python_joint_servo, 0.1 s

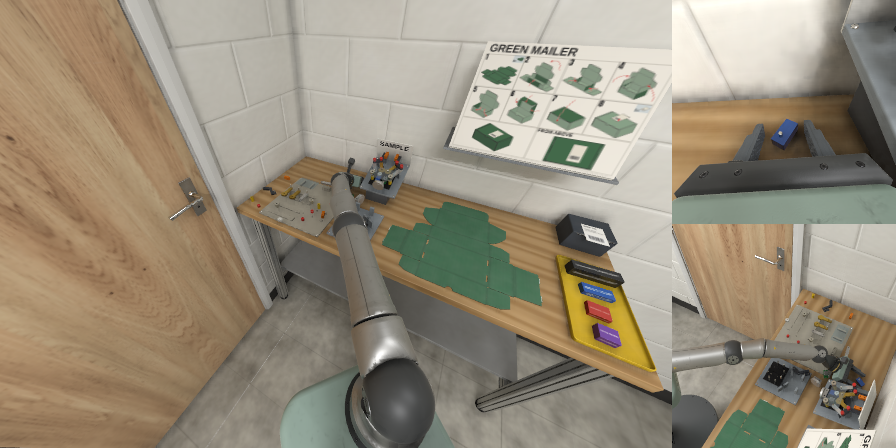R joints 9 83 -22 26 -44 26 -103, 893 -325 6, 63 -65 -42, -72 -69 0, 56. Torso joints 479. Base. Head -21 44. Camera 9 121 627, 67 -26 -69, -36 -93 0
arm.servo_j([0.163, 1.448, -0.390, 0.456, -0.774, 0.457, -1.791])
arm.gripper.move(0.056)
torso.move(0.479)
base.move(0.000, 0.000, 0.000)
head.move(-0.365, 0.766)

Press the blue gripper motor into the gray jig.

arm.servo_j([0.163, 1.447, -0.392, 0.460, -0.775, 0.453, -1.787])
arm.gripper.move(0.016)
head.move(-0.362, 0.765)
